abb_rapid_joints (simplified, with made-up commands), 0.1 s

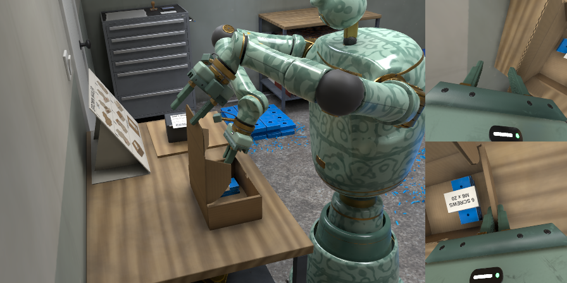R joints 117 13 -120 117 86 -78 134, 468 -34 56, 47 1 -88, 2 -100 0, 9. L joints 125 31 -93 103 97 -96 14, 602 115 317, 74 0 -67, -67 0 -74, 56. Torso joints 286. Base. Camera 758 1082 736, -20 -87 -46, -97 25 -6
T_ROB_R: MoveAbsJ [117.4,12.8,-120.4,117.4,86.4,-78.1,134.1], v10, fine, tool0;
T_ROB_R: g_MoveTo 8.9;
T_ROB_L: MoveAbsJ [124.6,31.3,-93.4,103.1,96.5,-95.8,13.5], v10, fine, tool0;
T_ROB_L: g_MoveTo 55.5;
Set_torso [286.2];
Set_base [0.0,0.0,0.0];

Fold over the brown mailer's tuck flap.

T_ROB_R: MoveAbsJ [117.3,12.8,-120.4,117.4,86.3,-78.1,134.1], v10, fine, tool0;
T_ROB_R: g_MoveTo 0.0;
T_ROB_L: MoveAbsJ [125.2,33.1,-94.4,109.8,92.6,-96.6,19.2], v300, fine, tool0;
T_ROB_L: g_MoveTo 55.8;
